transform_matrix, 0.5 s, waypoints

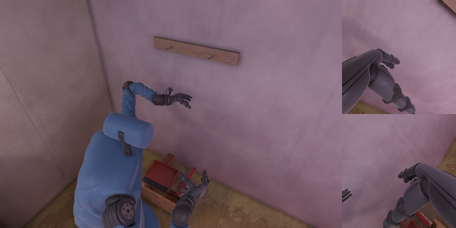R 469 -91 959, -13 98 -17, 97 8 -25, 96, tips 17 -13 122, 29 106 124, 6 107 125, -18 107 121. L 522 390 1022, 89 -23 -40, -18 -97 16, 96, tips 17 13 122, 29 -106 124, 6 -107 125, -18 -107 121. Camera 332 -645 1780, 6 77 -63, 100 -8 -1
right matrix: 0.225 0.966 -0.126 0.469 0.199 0.081 0.977 -0.091 0.954 -0.245 -0.174 0.959; gripper: 0.096; thumb: 0.017 -0.013 0.122; index: 0.029 0.106 0.124; middle: 0.006 0.107 0.125; ring: -0.018 0.107 0.121
left matrix: 0.425 -0.176 0.888 0.522 0.071 -0.971 -0.227 0.390 0.903 0.159 -0.400 1.022; gripper: 0.096; thumb: 0.017 0.013 0.122; index: 0.029 -0.106 0.124; middle: 0.006 -0.107 0.125; ring: -0.018 -0.107 0.121

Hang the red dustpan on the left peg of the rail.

right matrix: 0.245 0.960 -0.136 0.478 0.195 0.089 0.977 -0.091 0.950 -0.266 -0.166 0.933
left matrix: 0.450 -0.172 0.876 0.532 0.073 -0.971 -0.227 0.390 0.890 0.166 -0.424 0.995
